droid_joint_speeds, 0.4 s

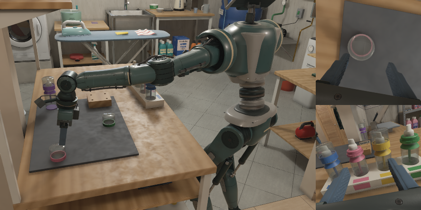R joints 48 32 -80 111 -11 -10 -116, 421 104 125, 39 92 -8, 92 -39 -1, 70. L joints 92 98 -102 51 -86 72 13, 235 805 88, 11 16 -98, 87 -50 2, 68. Torso joints 419. Base. Camera -602 1170 639, 64 -63 -44, -69 -72 3

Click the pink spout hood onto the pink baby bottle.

[0.00, 0.00, 0.00, 0.00, 0.00, 0.00, 0.00, 0.36, -0.06, -0.16, -0.09, -0.38, 0.19, -0.06, 0.00, 0.38, 0.000, 0.000, 0.000, 0.000]
